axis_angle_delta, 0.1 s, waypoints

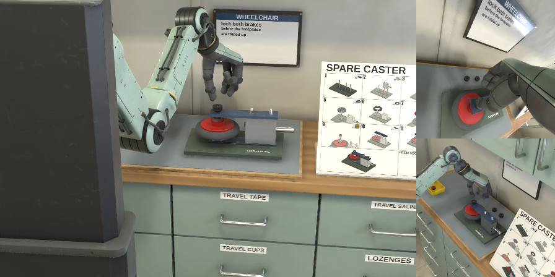R 688 -223 1067, -1 0 -100, 77 -64 0, 35, tips 20 29 149, 31 83 150, 8 84 150, -13 49 80. Base. Camera -1099 -354 1788, 90 8 -43, 9 -100 0

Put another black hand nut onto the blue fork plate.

position: 2.1 -0.8 0.0; rotation: -0.02 -0.05 1.00 8.5; gripper: 3.6; thumb: 0.0 0.0 0.0; index: -0.1 0.0 0.0; middle: 0.0 0.0 0.0; ring: 0.0 0.0 0.0
base: 0.0 0.0 0.1
